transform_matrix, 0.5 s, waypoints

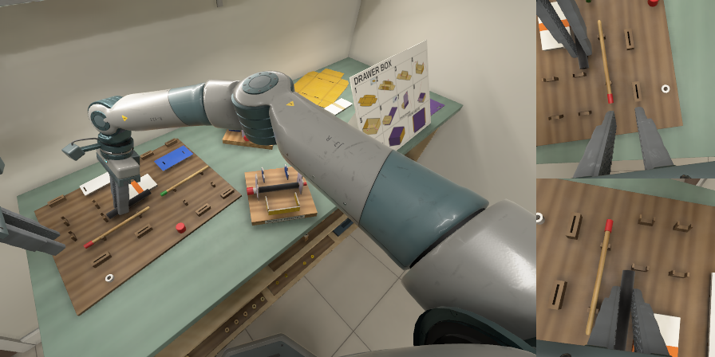R 581 277 36, -19 32 -93, 85 52 0, 17. L 453 355 119, 10 -18 -98, -86 -50 0, 28. Base. Camera 130 -15 577, 63 -16 -76, -24 -97 0
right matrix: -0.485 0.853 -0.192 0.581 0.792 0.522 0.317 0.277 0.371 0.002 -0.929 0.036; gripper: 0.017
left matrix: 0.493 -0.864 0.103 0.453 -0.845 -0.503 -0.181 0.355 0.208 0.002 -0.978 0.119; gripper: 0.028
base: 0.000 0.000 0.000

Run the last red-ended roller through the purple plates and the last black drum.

right matrix: -0.447 0.876 -0.181 0.567 0.812 0.482 0.328 0.151 0.374 0.000 -0.927 0.093; gripper: 0.009
left matrix: 0.493 -0.864 0.103 0.488 -0.845 -0.504 -0.181 0.352 0.208 0.002 -0.978 0.057
